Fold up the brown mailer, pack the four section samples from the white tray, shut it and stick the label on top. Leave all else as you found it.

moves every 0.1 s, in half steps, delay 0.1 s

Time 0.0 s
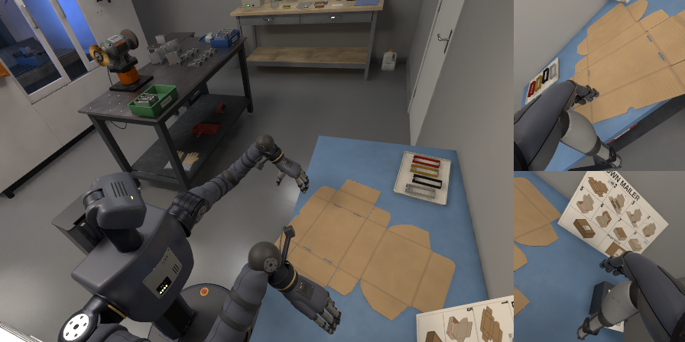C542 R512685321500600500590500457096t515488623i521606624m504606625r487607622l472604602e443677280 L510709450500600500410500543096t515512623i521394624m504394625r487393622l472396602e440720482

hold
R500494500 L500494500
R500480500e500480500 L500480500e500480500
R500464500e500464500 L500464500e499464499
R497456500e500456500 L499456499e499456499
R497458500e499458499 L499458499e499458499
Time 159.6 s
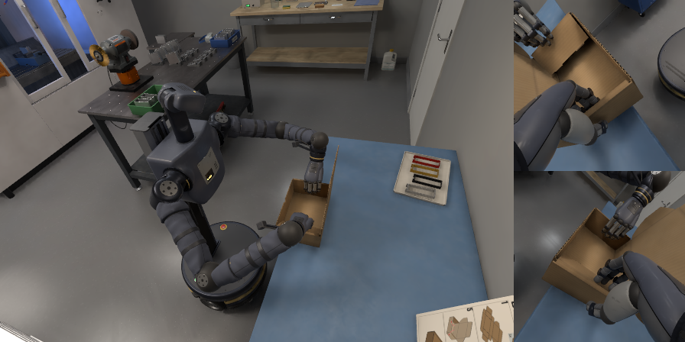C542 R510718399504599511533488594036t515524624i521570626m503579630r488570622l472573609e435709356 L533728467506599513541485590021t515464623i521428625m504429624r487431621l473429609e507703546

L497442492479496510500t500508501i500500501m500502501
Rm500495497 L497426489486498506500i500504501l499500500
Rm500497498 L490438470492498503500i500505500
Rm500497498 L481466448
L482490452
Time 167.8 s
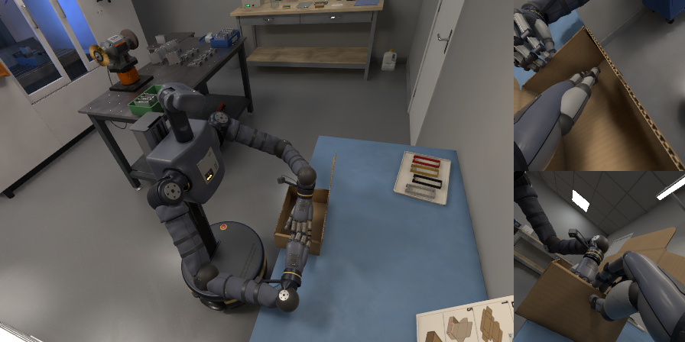C542 R509720392526553581515415551011t515534623i521560625m504560626r487557622l472556609e426730367 L515739424503600508530491595029t556396575i526356597m504348603r482355597l460378585e506710515

Rt500501500
Lm500497497
R501514501
R501518501 L500500497m500497497
R501522501
R501526501m501495498 L500502494
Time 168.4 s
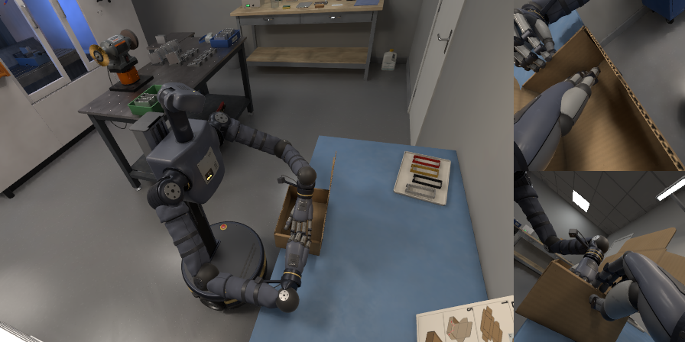C542 R509720392526552581514415550011t515535623i521561626m503561626r487558622l473556609e426730367 L515739424503600508530491595029t556396575i526356597m504348603r482355597l460378585e506710515

R501528501i500494498 Lm501496496
R501532501t500501500i500495498m501495498r501497499 L500502494
R501532501 Lm501495494
R501532501e496502499 Lm501493491
R501532504r501495498e496502499 Lm501494492
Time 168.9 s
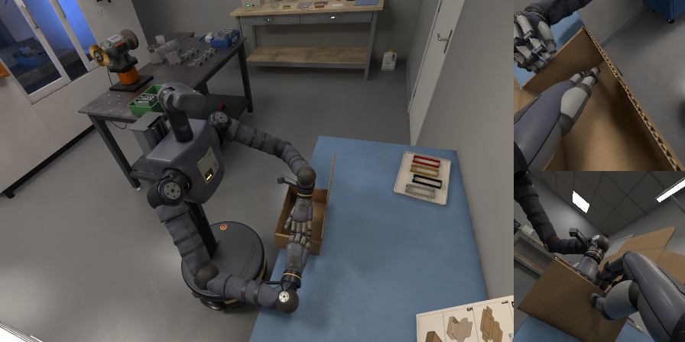C542 R509721392527552581513414550013t515537622i521564626m504564626r487561623l473556609e426730367 L515739424503600508530492595029t556396575i526356597m504348605r482355597l460378585e506710515

Rm500492498r501495498 Lm501495493
Rt500501500i499490498r501495498
Rt501502500r500496499 Lm501494492
Rt501503500m500490497r500496499
Rt501503499i500487497r500496499 Lm501493491
R501526504499498507500t501504498m501489496 Lm501493490
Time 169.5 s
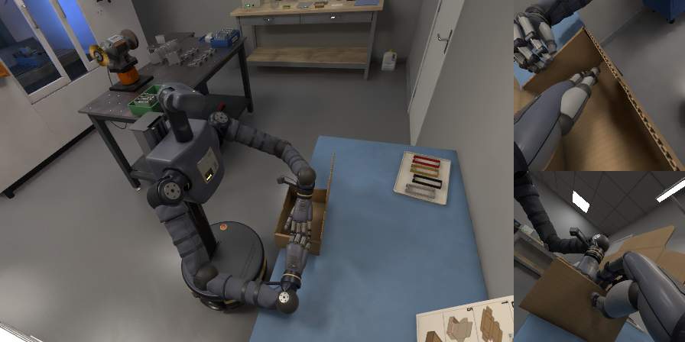C542 R509722392527552581513414550013t515538622i521567627m503566628r487564622l473556609e425730367 L515739423503600508530492595029t556396575i526356597m504349605r482355597l460378585e506710515

Ri500486496 Lm501493490
Rt501502499i499487496r501496499 Lm501493489
R501516501t500501500i499494498m500494498r500498500 L503498497m501493489
R504500499t500500501i500501500m499500500r500500501 L509494506m501493488
R506486497t500499500i500502500m499502500r500502500l500502500 L513486515500500500500m501493488
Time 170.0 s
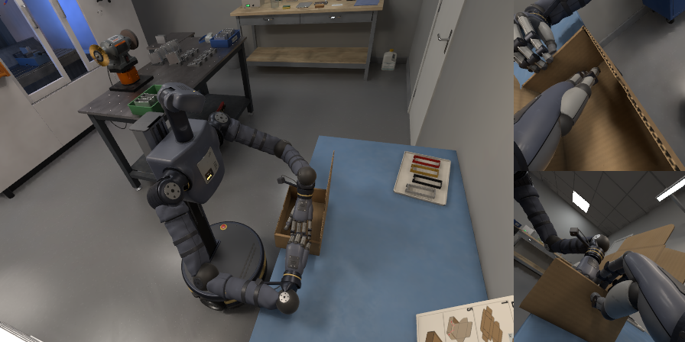C542 R509721392525552581514415550014t515538622i521566626m504566627r487564622l473556609e426729367 L515738424503600508530491595031t556396575i526356597m505346601r482355597l460378585e506710515

R506476497t500498500i500504500m500504500r500504500l500503500 L513480524m500494488e509486523
R503476500t500496500i500505500m500505500r500505500l500505500 L513460538500498500500m499499498
R500486500t500490501i500507499m500508499r500507500l499511500 L513426555500494500500m499503505
R497496503496498501500t500490501i500504499m500504498r500505500l500510501 L512400571500492500500m499505508
R496500507490496502500t500491501i500501499m500501498r500502499l500510500 L510392582501488501500m500503505
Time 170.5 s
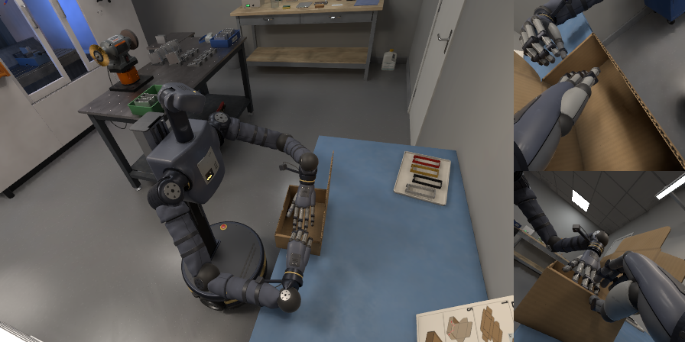C542 R510717392524554581515416552029t515529623i521573626m503573626r487572622l472567609e427728366 L519723436503600508527492596031t556396575i526356597m504344597r482355597l460378585e510703525

R496502513483496503500t500494501i500498500m501498499l500507500 L504404590501482501500m500503504
R496502516476496507500 L497432595501476501500m500502504
R497506514470498507500t500498501 L487456596501470501500
R500512508466498509500 L477466598501464501500m500501501
R500518503465500510500r501500500 L473470597501460501500
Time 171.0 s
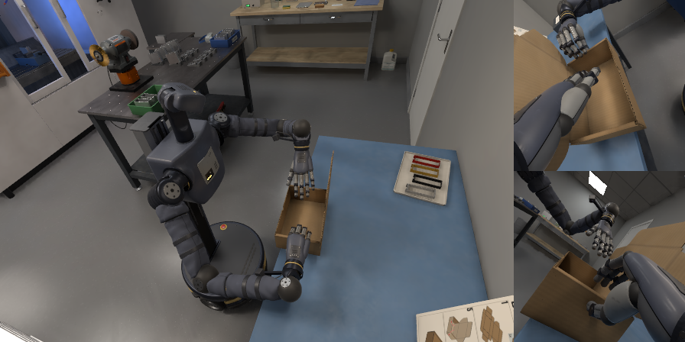C542 R509720394517573566518432571034t515523624i521571626m504572625r487572621l472573609e427723362 L517705462501600508502492600030t556396575i526356597m504347602r482355597l460378585e509697547

R500522503466500509500 L476472594501456501500
R500528503468500508500 L497476586499452499500m500499500
R500528503470500507500 L531484575493450496500
R500526503475500506500e501484487 L565492566486448492500
R500522500479500505500 L590494560480444486500
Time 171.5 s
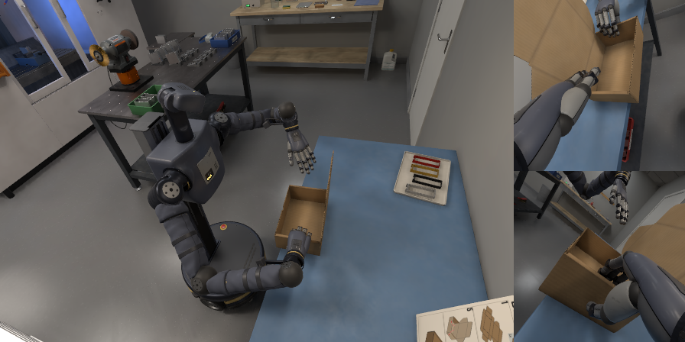C542 R509728394511590542523456587034t515523624i521571626m504572625r488572621l472573609e428719359 L521699484501600502457499590030t556396575i526356597m504346602r482355597l460378585e498694571

R500516497486500503500 L601494551476442479500e453494563
R500508500 L605496544474442478500m500500499
L597498538476448479500
R500500500500500500500 L582498530479458482500m500500499
L555498520486472486500
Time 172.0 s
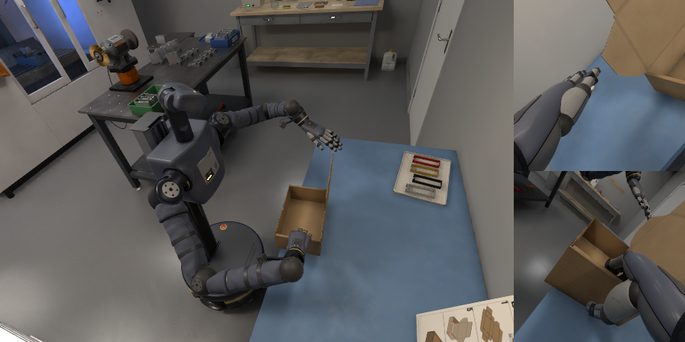C542 R509730394509593537523462590034t515523624i521571626m504572625r488572621l472573609e428718358 L548698495522596485422527556030t556396575i526356597m504347601r482355597l460378585e489694582

L526500508494488492500m500500501
hold
hold
L499500499500500500500
R500500503493500502500t500505500i500494500m500495500r500495500l500495500 Lm500500499
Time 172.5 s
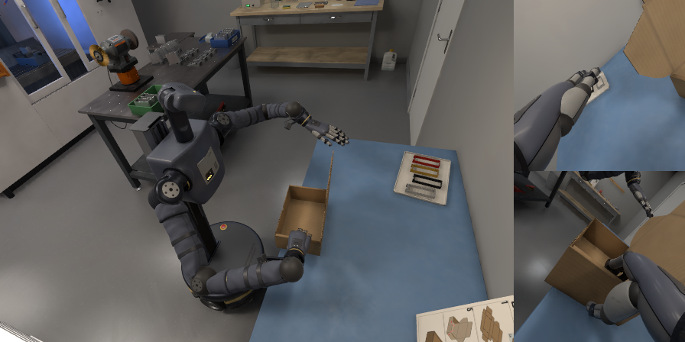C542 R509730394509593536523462590034t515523624i521571626m504572625r488572621l472573609e428718358 L552698496526595483420531551030t556396575i526356597m504346602r482355597l460378585e488695582

R499498504485500504500 Lm500499499
R497494506477500506500t500505500i500494500m500495500l500495500 Lm500500499
R499494507470498507500t500504500i500494500m500495500r500495500l500495500
R499494507472498506500t500504500i500494500m500495500l500495500
R497496506479500505500t500504500i500493500m500495500r500495500l500495500
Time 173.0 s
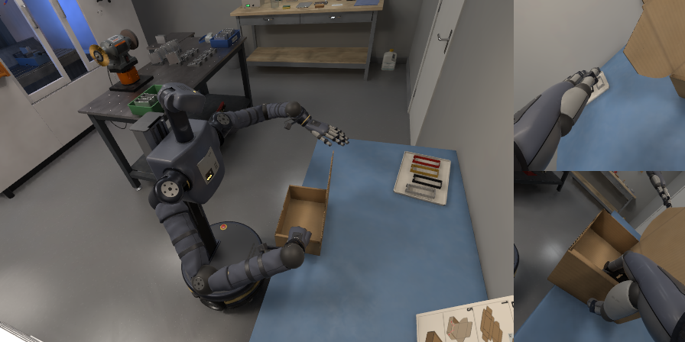C542 R508729394504599516524484596018t515530624i521562626m504564626r488564621l472566609e431713357 L552698496526595483420531551030t556396575i526356597m504347602r482355597l460378585e488695582

R497498503489500503500t500504500i500493500m500495500r500495500l500495500
R500498500496500501500t500504500i500493500m500495500r500495500l500495500
R500500500t500504500i500498499m500495500r500495500l500495500
Rt500501500m500494500r500495500l500495500
Rt500500499m500494500r500495500l500495500
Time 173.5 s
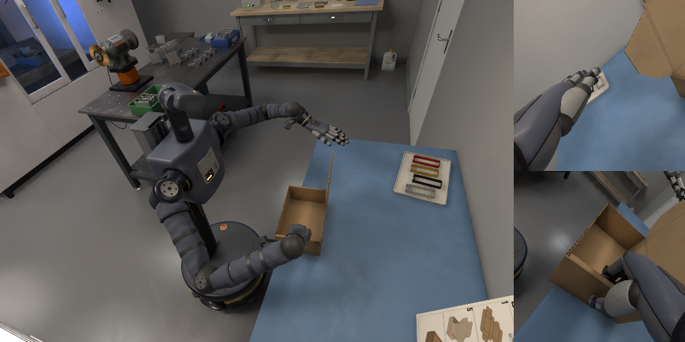C542 R508729395503599510524489596008t515533625i521557626m504556626r488557622l472558609e432712356 L552698496526595483420531551030t556396575i526356597m504347601r482355597l460378585e488695582

Rt500502499i500498499m500499499r500494500l500494500
R501500496t501510498i500495499m500499499
R506500489500502500500t502517495i499492498m500498498r500499499
R512500481500508500500t502520493i499491497m500496498r500498499
R518502470500514500500r500497499l501498499
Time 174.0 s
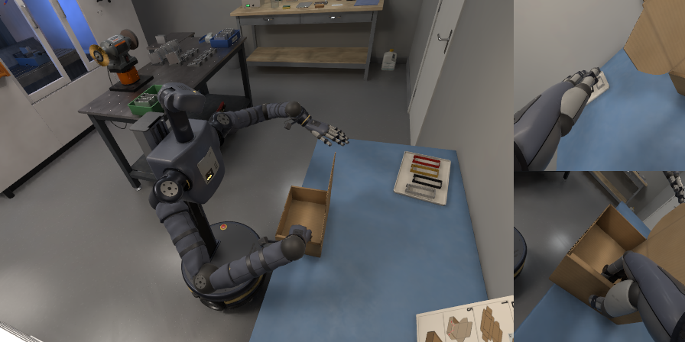C542 R509729393503599510525489596005t515535624i521555625m504555625r488554622l472553610e432712356 L552698496526595483420531551030t556396575i526356597m504347601r482355597l460378585e488695582

R525500460500516500500t501518494i499490496m500495498r500497499
R529500453500518500500
R532500450500520500500r501497499
R532500447500522500500i500489496
R530500449499522499500
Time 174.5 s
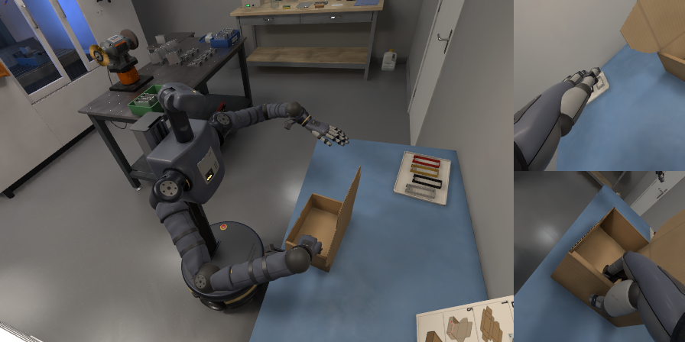C542 R516729381504599510541489591005t515536624i520556625m504554625r488553622l472552609e434709356 L552698496526595483420531551030t556396575i526356597m504347601r482355597l460378585e488695582

R528500452499520499500
R525500457500518500500
R522500466500514500500
R515500479499510499500
R506500491
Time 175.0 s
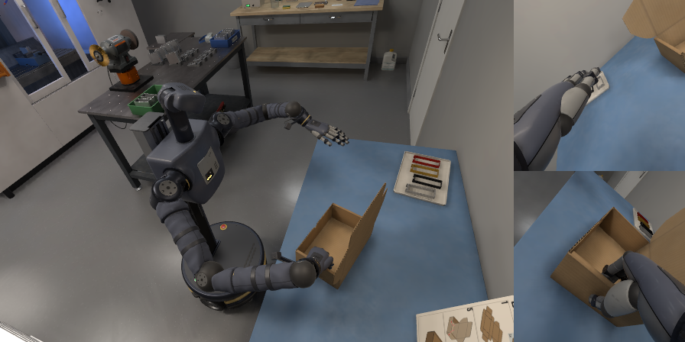C542 R523729369506599509556489582005t515535624i521555626m504554625r488553622l472552609e436706356 L552698496526595483420531551030t556396575i526356597m504347601r482355597l460378585e488695582

hold
hold
Rt500517494l499500500
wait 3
Rl501499500
hold
hold
Rt500509497i499494498m500498499r500499499
Rt500501500i500499500m500499500r500500501l499500500
Rt500498500i500502500m500502500r500502500l499502500
Rt500497500i500503500m500503500r500503500l500503500
Rt500497500i500504500m500504500r500504499l500505500
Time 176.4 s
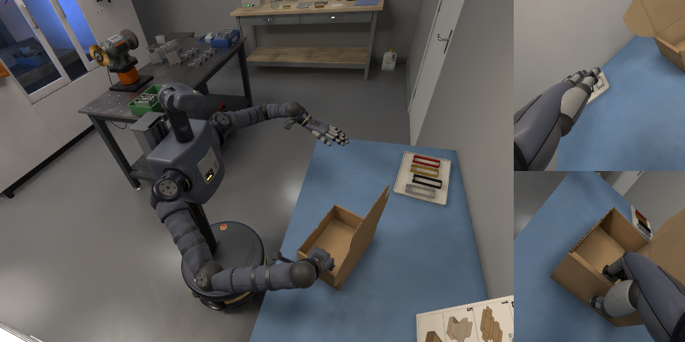C542 R523729369506599508556490582008t515533625i521557626m504555625r488554622l471553609e436706355 L552698496526595483420531551030t556396575i526356597m504347601r482355597l460378585e488695582

Rt500493500i500509500m500509500r500511500l499510500
Rt500490500i500513500m500513500r500515500l500517500
Rm500512500
Ri500506500m500507500r500508500l501509500
Rt500499500l501504500
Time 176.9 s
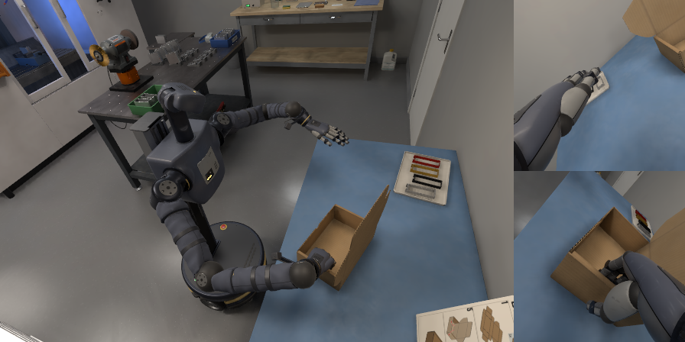C542 R523729369506599508556490582030t515524625i521570626m504568625r488568622l471569609e436706355 L552698496526595483420531551030t556396575i526356597m504347601r482355597l460378585e488695582

hold
hold
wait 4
R499486501
R499464501
R500436500
